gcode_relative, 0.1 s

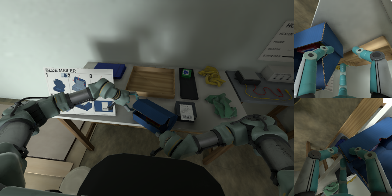R 395 -54 51, 53 10 -84, 82 16 54, 32, tips 0 -24 147, 19 16 147, -20 12 147. L 577 152 105, 39 -40 -83, 39 89 -25, 56, tips 0 36 147, 31 -18 147, -31 -18 147. Base. Head 6 48. Camera 103 11 691, 66 7 -75, 11 -99 0

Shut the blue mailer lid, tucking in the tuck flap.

T1 G91 G1 X0.0 Y0.0 Z0.0 A0.0 B0.0 C0.0 S29.2
T2 G91 G1 X7.2 Y-4.5 Z-1.0 A2.1 B0.4 C-3.5 S55.6
